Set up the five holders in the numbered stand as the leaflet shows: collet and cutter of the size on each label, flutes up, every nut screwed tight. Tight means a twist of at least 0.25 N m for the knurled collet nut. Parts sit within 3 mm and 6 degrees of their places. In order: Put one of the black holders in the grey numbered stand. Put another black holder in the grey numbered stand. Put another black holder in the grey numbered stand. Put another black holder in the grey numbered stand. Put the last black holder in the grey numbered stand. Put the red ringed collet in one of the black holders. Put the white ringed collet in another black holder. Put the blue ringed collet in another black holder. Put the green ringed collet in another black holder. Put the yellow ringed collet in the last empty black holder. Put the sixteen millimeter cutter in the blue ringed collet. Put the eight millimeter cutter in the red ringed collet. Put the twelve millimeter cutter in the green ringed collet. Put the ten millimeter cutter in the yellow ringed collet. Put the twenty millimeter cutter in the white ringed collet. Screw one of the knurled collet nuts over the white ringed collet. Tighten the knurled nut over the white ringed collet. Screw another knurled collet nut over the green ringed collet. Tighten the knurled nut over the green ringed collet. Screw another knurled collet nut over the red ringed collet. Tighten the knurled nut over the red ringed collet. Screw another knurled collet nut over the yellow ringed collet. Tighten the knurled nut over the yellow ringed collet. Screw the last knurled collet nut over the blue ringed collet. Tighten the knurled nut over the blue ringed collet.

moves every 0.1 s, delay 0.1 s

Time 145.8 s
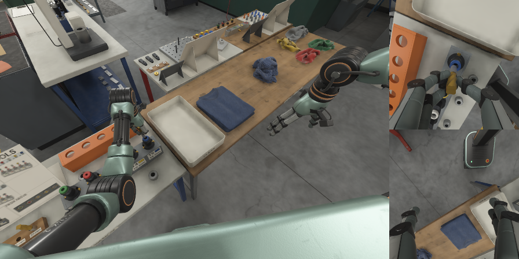C555 R584612332500600500401500484126t500425646i512574647m488574647e625517274 L436658357497600507586506450000t500510645i512485647m488500643e445612275

L498499498
hold
hold
hold
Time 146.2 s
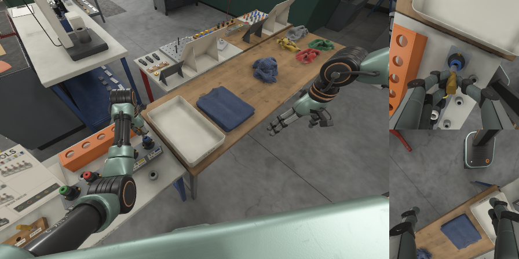C555 R584612332500600500401500484126t500425646i512574647m488574647e626517274 L436658358497600507586506450000t500510645i512485647m488500643e446613275

hold
hold
hold
hold
L500499499499500499500
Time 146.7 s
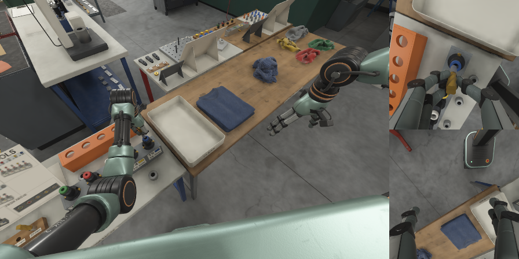C555 R584612331500600500401500484126t500425646i512574647m488574647e626517274 L436658358497600507586506450000t500510645i512485647m488500643e445612275

L501501500498500499500
L502502501497500499500
L502503501497500499500
L501503500
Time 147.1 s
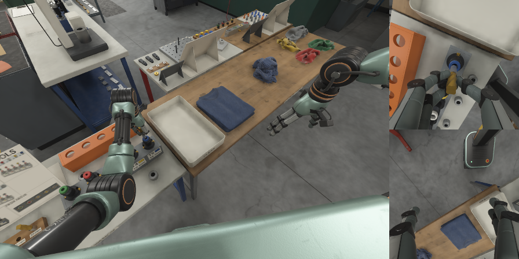C555 R584612332500600500401500484126t500425646i512574647m488574647e626517274 L436659358497600504586504450000t500510645i512485647m488500643e445611277

L500504499
L499504498
L499504498
L499505498
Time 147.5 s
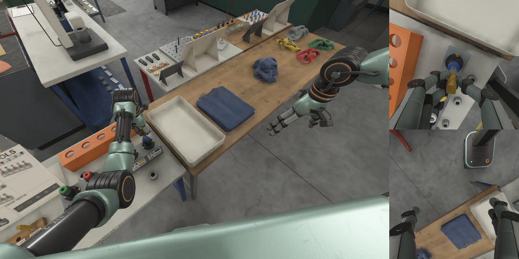C555 R584612331500600500401500484126t500425646i512574647m488574647e626517274 L437661358498600502586503450000t500510645i512485647m488500643e445611277

L499504499
L499504499
L499504499
L500505498t500491496i500516493
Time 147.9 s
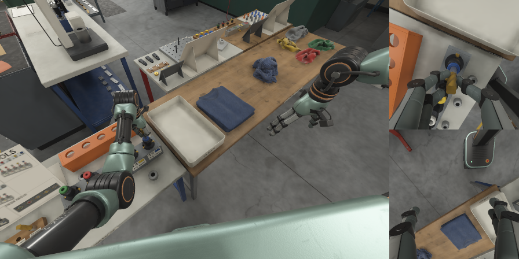C555 R584612332500600500401500484126t500425646i512574647m488574647e626517274 L437663358498600502586503450000t500510645i512485647m488500643e445611277

L500505498
L499504499
L499504499
L499504499
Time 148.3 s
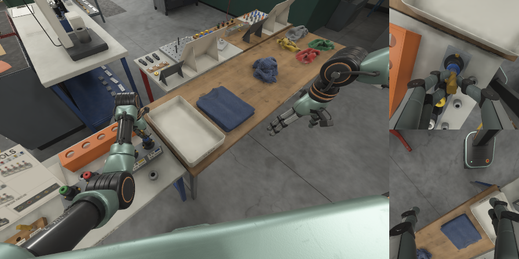C555 R584612332500600500401500484126t500425646i512574647m488574647e626517274 L437666358498600502586503450000t500510645i512485647m488500643e444611277

L499504498
L499504499
L499504498
L499504499
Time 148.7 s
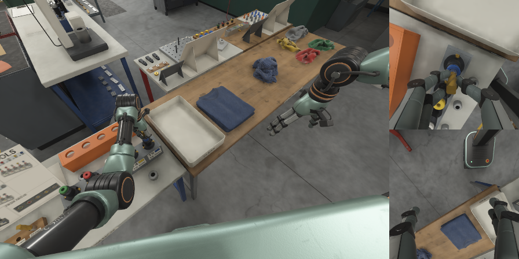C555 R584612332500600500401500484126t500425646i512574647m488574647e626517274 L437669358498600502586503450000t500510645i512485647m488500643e444611277

L499504498
L499503499
hold
hold
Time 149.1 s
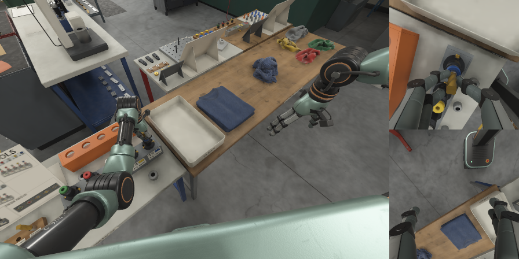C555 R584612332500600500401500484126t500425646i512574647m488574647e626517274 L437670358498600503586503450000t500510645i512485647m488500643e444611277

Lt500494497i500512495m500501499
Lt500498499i500504499m500501500
Lt500501500i500499500m500499500
Lt500502500i500498500m500498500
Lt500503500i500497500m500496500
L500499498t500504500i500496500m500495501
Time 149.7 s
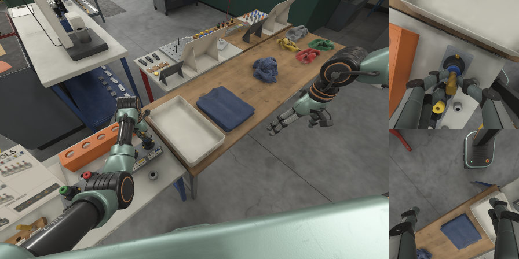C555 R584612332500600500401500484126t500425646i512574647m488574647e626517274 L437670358498600503586503450005t500513645i512483647m488499643e444611277

Lt500508500i500492499m500485502
Li500496499m500485502
L499499499i500500499m500487502
Li500502500
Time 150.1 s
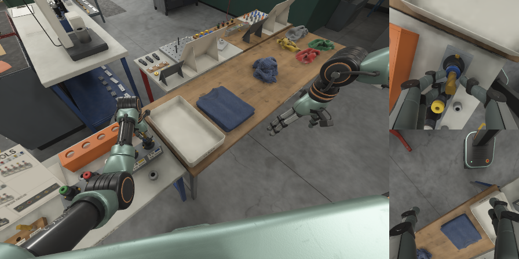C555 R584612332500600500401500484126t500425646i512574647m488574647e626517274 L437670358498600502586503450022t500520645i512478646m488484645e444611277

Lm500496501
Lm500498501
L499498499i500501500
hold
L499496498
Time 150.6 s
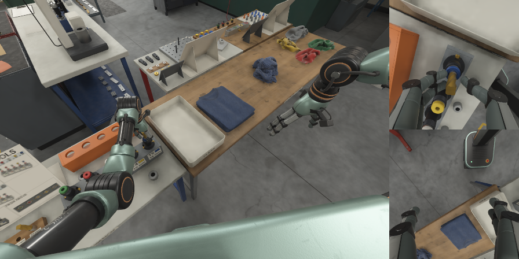C555 R584612332500600500401500484126t500425646i512574647m488574647e626517274 L437670358498600502586503450024t500521645i512479646m488480646e444611277

L499490498
L499481498t500496500i500504500m500504500
L500471499t500498499i500502499m500502499
L499464498t500493498i500505499m500505499
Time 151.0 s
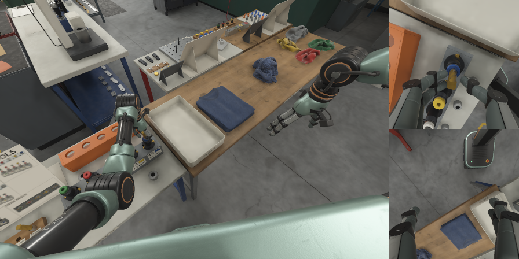C555 R584612332500600500401500484126t500425646i512574647m488574647e626517274 L437666358498600503586503450022t500520645i512481646m488481647e444611277

L493464494499501500500t500499500i500501500m500501500
L485471488499502500500t500495499i500504499m500504499
L475484481499503499500t500501501i500500501m500500501
L466495474499503499500t500498500i500502500m500502500
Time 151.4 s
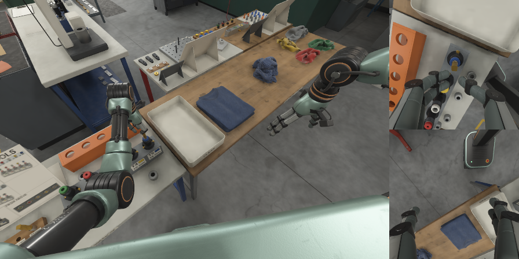C555 R584612332500600500401500484126t500425646i512574647m488574647e626517274 L433652355498600502585503448013t500515644i512485646m488485646e441612276

L459500469499503499500t500502501i500499501m500499501
L455501465499504500500
L453501464499504500500
L453501464499504499500
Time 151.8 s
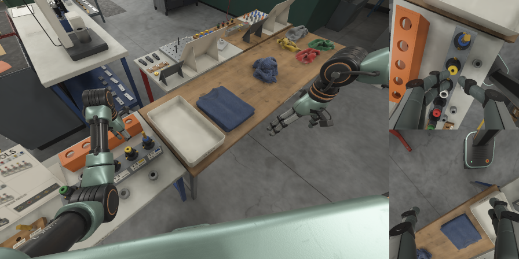C555 R584612331500600500401500484126t500425646i512574647m488574647e626517274 L419652345499600502583502444014t500516645i512484646m488485647e432617268

L456500466499504499500
L458501468500504499500
L463501471500503500500
L469501476499502500500
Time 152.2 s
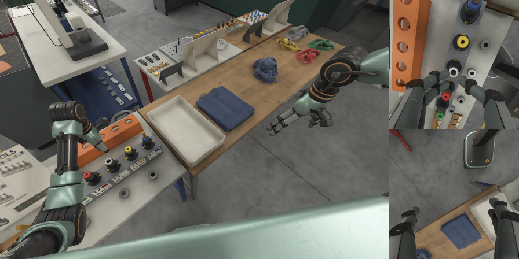C555 R584612332500600500401500484126t500425646i512574647m488574647e626517274 L400652331500600501579501439015t500517645i512484646m488484647e413618255

L476503481499502500500
L483506487
L491509492
L496508496
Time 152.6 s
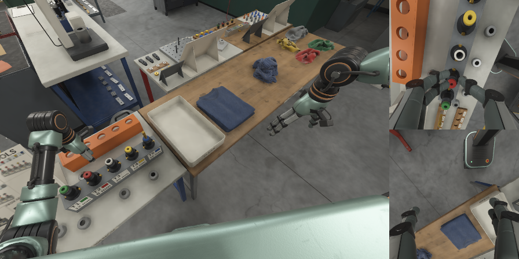C555 R584612332500600500401500484126t500425646i512574647m488574647e626517275 L390654323500600500578500437015t500517645i512484646m488484647e402616247

L499505498500501500500
hold
L500499499
hold
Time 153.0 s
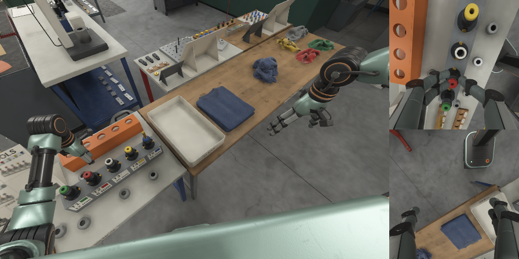C555 R584612332500600500401500484126t500425646i512574647m488574647e626517274 L389656322500600500577500436015t500517645i512484646m488484647e402616245

hold
hold
L500499499
L501499500
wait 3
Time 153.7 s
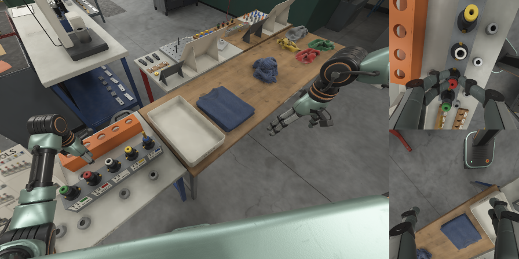C555 R584612332500600500401500484126t500425646i512574647m488574647e626517274 L389656322500600500577500436015t500517645i512484646m488484647e402616246

B499502500
B495507500
B489516500
B482526500
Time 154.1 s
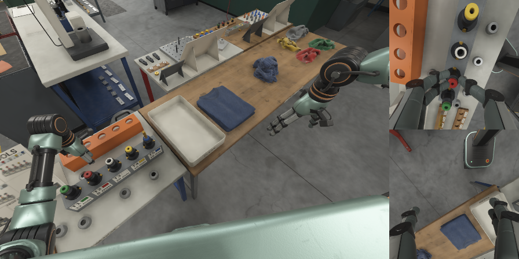C555 R584613331500600499401499484126t500425646i512574647m488574647e625517273 L389656322499600500577500436015t500517645i512484646m488484647e400616244

B477535500
B471542500
B467548500
B464552500
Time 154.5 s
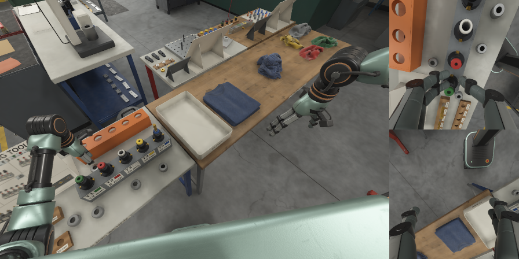C555 R583612331500600500401500484126t500425646i512574647m488574647e628517276 L389656322500600500577500437015t500517645i512484646m488484647e403616247

B462556500
B461557500
B460559500
B461558500
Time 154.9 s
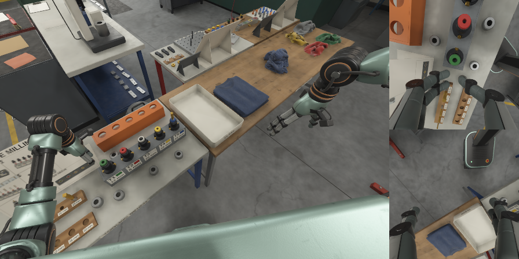C555 R584612332500600500401500484126t500425646i512574647m488574647e628517277 L389656322500600500577500436015t500517645i512484646m488484647e404616248

B463554501
B464552501
B468547500
B472541500
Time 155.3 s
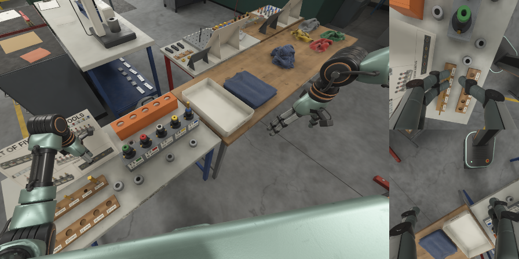C555 R584612332500600500401500484126t500425646i512574647m488574647e627516275 L390656323500600500577500436015t500517645i512484646m488484647e403616247

B477533500
B483525500
B490516500
B496507500
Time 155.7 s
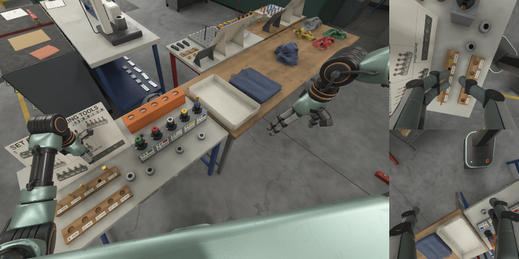C554 R584611332500600500401500484126t500425646i512574647m488574647e628516277 L390656323500600500577500436015t500517645i512484646m488484647e404617248

hold
L503499501
hold
hold
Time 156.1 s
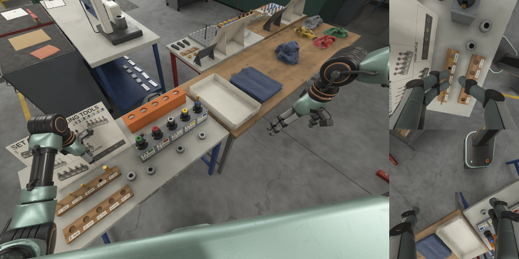C555 R584612332500600500401500484126t500425646i512574647m488574647e625516274 L389656322500600500577500436015t500517645i512484646m488484647e402616245

hold
hold
hold
hold
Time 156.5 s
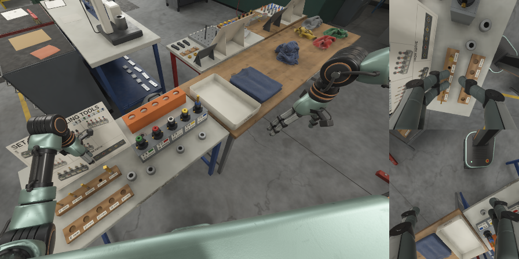C555 R584612332500600500401500484126t500425646i512574647m488574647e627517275 L389656322500600500577500436015t500517645i512484646m488484647e402616246

hold
hold
L494503494
L487507488500499500500
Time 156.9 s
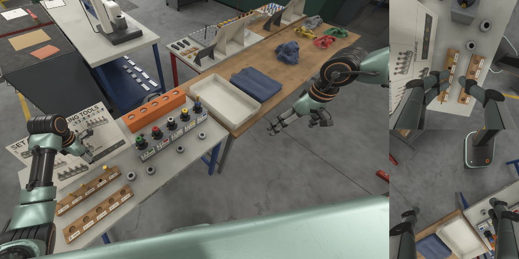C555 R584612332500600500401500484126t500425646i512574647m488574647e626517274 L388657322500600500577500436015t500517645i512484646m488484647e401616245

L477514481500498500500
L470519476500497500500
L464523472500496500500
L462524470500496500500
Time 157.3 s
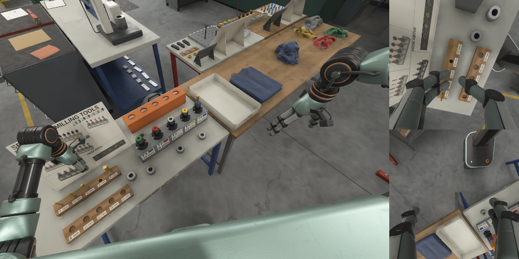C555 R584612332500600500401500484126t500425646i512574647m488574647e626517275 L377664313500600500580500440015t500517645i512484646m488484647e393613235

L461525469500496500500
L461524469501496500500
L461524469501496500500
L461524469500496500500
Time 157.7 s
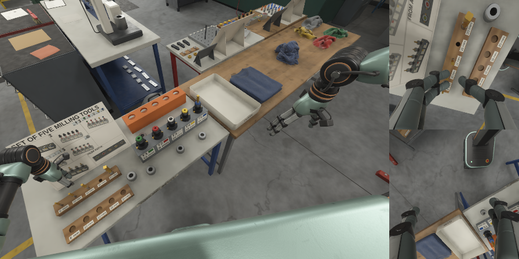C555 R584612332500600500401500484126t500425646i512574647m488574647e626517275 L363674302500600500583500444015t500517645i512484646m488484647e386607227

L463524471500497500500
L466521473500497500500
L472518477500497501500
L476515481500498501500
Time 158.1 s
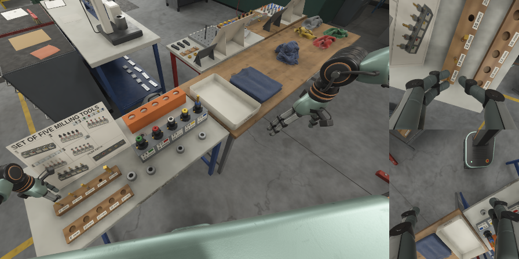C555 R584612332500600500401500484126t500425646i512574647m488574647e626517275 L348684291500600500585499448015t500517645i512484646m488484647e381602222

L483515485500498500500
L489514490
L495512495
L498508497
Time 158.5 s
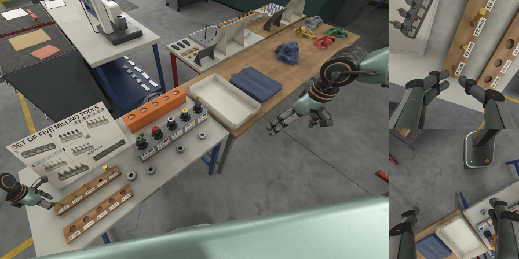C555 R584612332500600500401500484126t500425646i512574647m488574647e626516275 L341691286501600500587499450015t500517645i512484646m488484647e382603224

L500504498
hold
hold
hold
hold
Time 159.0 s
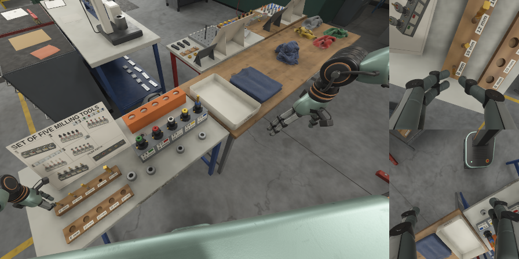C555 R584612332500600500401500484126t500425646i512574647m488574647e626516275 L341692285500600500587500450015t500517645i512484646m488484647e382603224

hold
L501506499
L501513498
L501517497501499500500
L500516498t500496500i500504500m500504500
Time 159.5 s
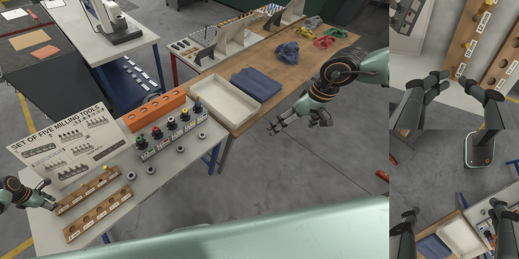C555 R584612332500600500401500484126t500425646i512574647m488574647e626516275 L341696285500600500587500450015t500517645i512484646m488484647e383605226

L501513499i500505500m500505500
L500507500t500496500i500505500m500505500
L500503499500500501500t500496500i500505500m500506500
L500500499t500496500i500505500m500505500
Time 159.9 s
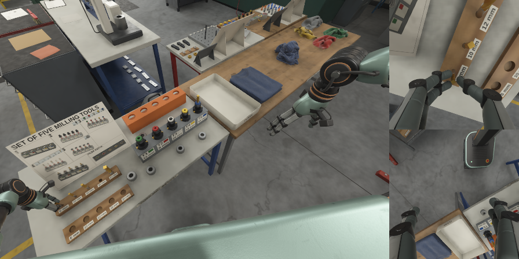C555 R584612332500600500401500484126t500425646i512574647m488574647e626516275 L341701285500600500587500451007t500513645i512489647m488489647e386607228

Lt500496500i500505500m500506500
Lt500499500i500501500m500501500
Lt500496498i500504498m500503498
Lt500491495i500508496m500506496
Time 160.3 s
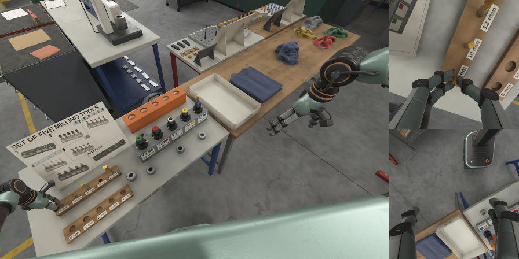C555 R584612332500600500401500484126t500425646i512574647m488574647e626517275 L341701285500600500587501451001t500510646i512491647m488494647e386607228

Lt500488494i500510495m500508496
Lt500490495
Lt500492497i500509496m500503499
Lt500497499i500507498m500499501
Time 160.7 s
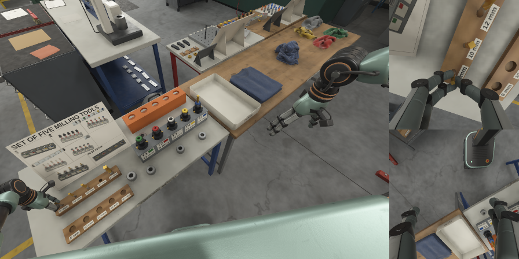C555 R584612332500600500401500484126t500425646i512574647m488574647e626516275 L341701285500600500587501451000t500508644i512491646m488499644e386607228

Lt500498499i500506498
hold
L500495499
L500487499t500496499
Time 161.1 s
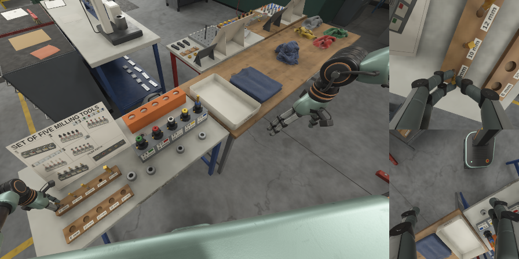C555 R584612332500600500401500484126t500425646i512574647m488574647e626517275 L341700285500600500587501451000t500509645i512491647m488498645e385607228

L501475499
L503464501
L509459506
L518460514t500495497i500507497m500501499
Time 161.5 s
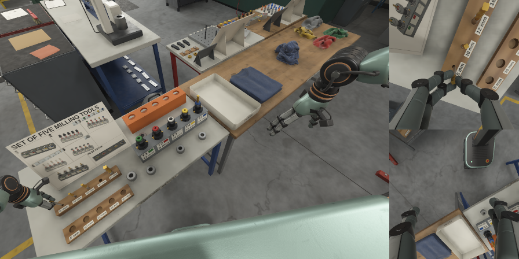C555 R584612332500600500401500484126t500425646i512574647m488574647e626517275 L342689286499600500587501451000t500509645i512491647m488498645e382603223

L527468521t500493497i500508497m500502499
L534476528500501499500t500492496i500509496m500503498
L540482533t500494498i500508497m500502500
L541484535t500497499i500507497m500500501
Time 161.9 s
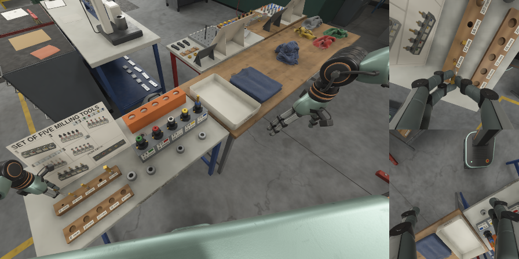C555 R584612332500600500401500484126t500425646i512574647m488574647e626516275 L354677296500600501587501450000t500508644i512491647m488498644e380601221

L542484535
L542485534
L543485535m500500499
L543485535
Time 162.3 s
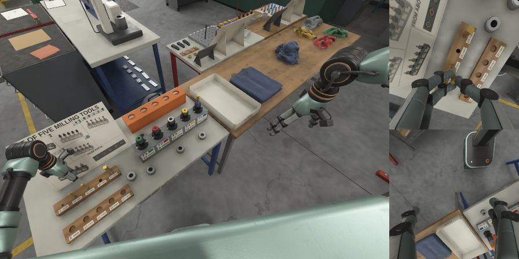C555 R584612332500600500401500484126t500425646i512574647m488574647e626516275 L371671310500600500587500450000t500508645i512491647m488498645e389610231

L542484535
L541485534
L541485534
L542485534
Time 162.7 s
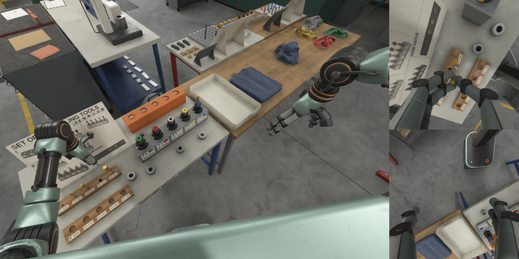C555 R584612332500600500401500484126t500425646i512574647m488574647e626517274 L391664327500600500587500450000t500508645i512491647m488497645e407618250

L542485534
L541485534
L541485534500501500500
L542484535
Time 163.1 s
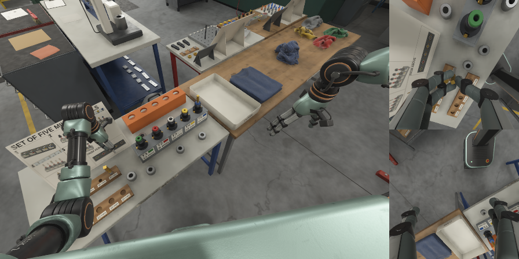C555 R584612332500600500401500484126t500425646i512574647m488574647e626517274 L408658342500600500586500450000t500508645i512491647m488497645e423617265

L540485533
L538486531
L533488527
L529488524
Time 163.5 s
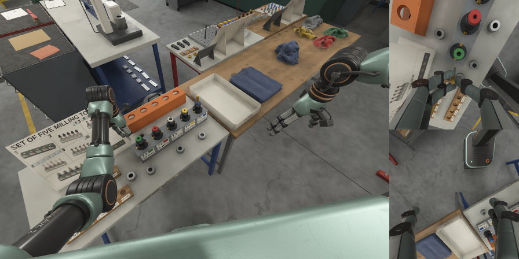C555 R584612332500600500401500484126t500425646i512574647m488574647e626517274 L422654354500600500586500449000t500508645i512491647m488497645e432612275

L522493518
L517498514
L511503509
L505506504
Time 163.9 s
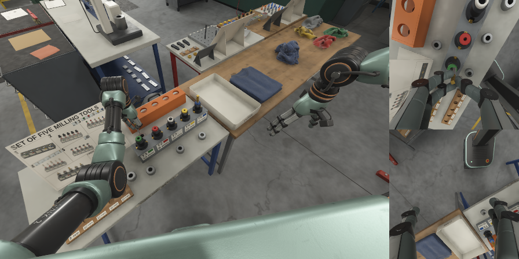C555 R584612331500600500401500484126t500425646i512574647m488574647e626517274 L431652362500600500586500449000t500508645i512491647m488497645e439606283

L500505500
L499502498
hold
hold
hold
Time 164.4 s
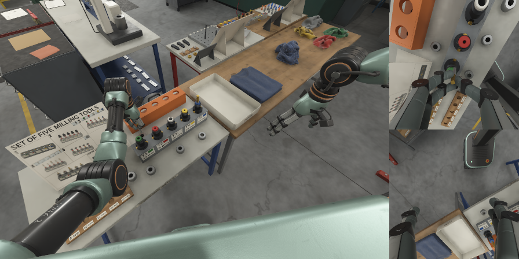C555 R584612332500600500401500484126t500425646i512574647m488574647e626517274 L432654363500600500586500449000t500508645i512491647m488497645e440605283

hold
hold
L498499498
hold
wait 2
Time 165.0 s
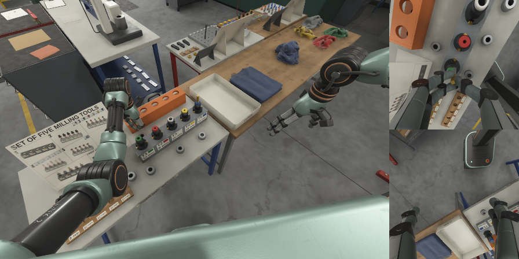C555 R584612332500600500401500484126t500425646i512574647m488574647e626517274 L432654362500600500586500449000t500508645i512491647m488497645e440605283

B502496500
B508485500
B515471499
B519464499
B518466499
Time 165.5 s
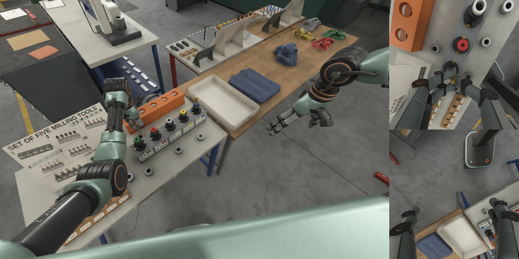C554 R585611332501600500401501484126t500425646i512574647m488574647e630516278 L433654364501600501586500449000t500508645i512491647m488497645e445605287

B512477499
hold
hold
hold
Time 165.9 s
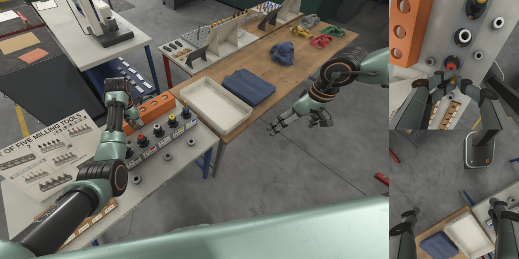C555 R582613330499600499401499484126t500425646i512574647m488574647e622516270 L430654361499600500586501449000t500508645i512491647m488497645e435606279

hold
hold
hold
hold
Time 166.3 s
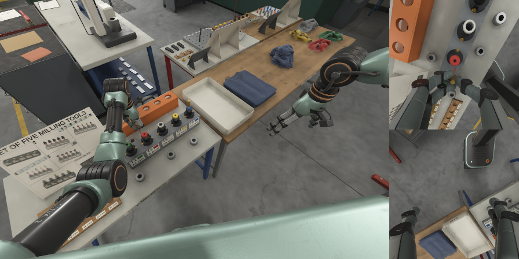C554 R585611332501600500401501484126t500425646i512574647m488574647e628517276 L433654363501600501586500449000t500508645i512491647m488497645e442606285

hold
hold
hold
L496504497503500501500
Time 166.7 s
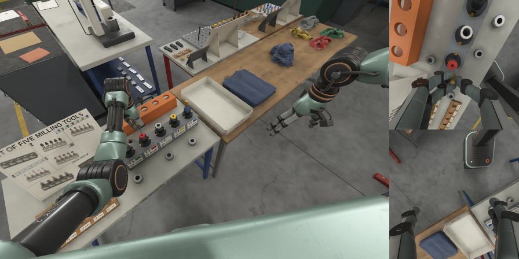C555 R584612331500600500401500484126t500425646i512574647m488574647e625517273 L432654362500600500586500449000t500508645i512491647m488497645e439606283

R501499499 L497510499506500503500
L499511499505500503500
L500508499503500502500
hold
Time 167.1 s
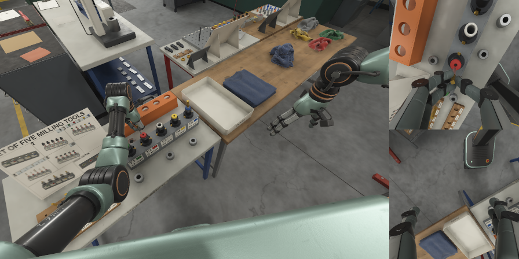C555 R584612332500600500401500484126t500425646i512574647m488574647e626517274 L431657363497600506586505449000t500508645i512491647m488497645e441608280

hold
hold
hold
hold
